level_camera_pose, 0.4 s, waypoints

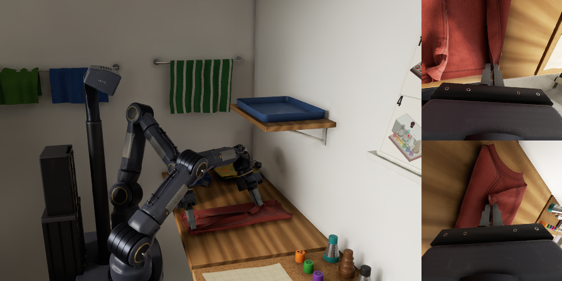R 192 696 1497, 39 86 -32, 63 -50 -59, 4. L -75 706 1323, 23 90 -38, 29 -44 -85, 5. Base. Camera 729, 0 27 96, 100 1 0
R548674624539586468563450441004 L481676581523590462529456415005 B500500500

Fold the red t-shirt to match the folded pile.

R548674624532591474565459435020 L481676581526592472529465411019
